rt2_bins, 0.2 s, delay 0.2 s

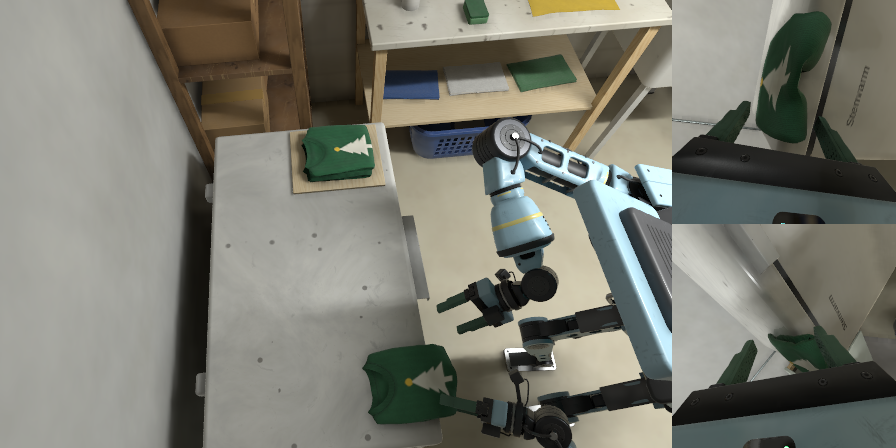R 504 -60 897, 80 12 -59, -58 39 -71, 80. L 543 115 861, 91 -34 -25, -27 -1 -96, 90. Base. Camera 772 231 1940, -2 -48 -88, -100 8 -3

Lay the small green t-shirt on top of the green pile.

0 127 140 122 106 116 143 58 128 128 128 128 128 128 47 128 128 128
